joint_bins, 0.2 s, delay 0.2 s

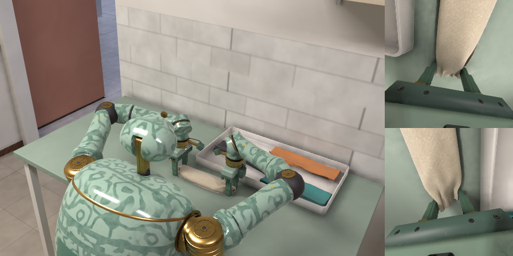R joints 123 25 -98 94 -112 103 123, 573 -88 12, -1 0 -100, 100 5 -1, 44. L joints 127 35 -103 103 -111 101 -52, 558 151 12, 0 1 -100, -100 -5 0, 57. Torso joints 111. Base. Camera -497 -639 972, 71 49 -50, 58 -81 2

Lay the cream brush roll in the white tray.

128 128 128 127 129 128 127 85 128 128 128 128 128 128 128 114 128 128 128 128
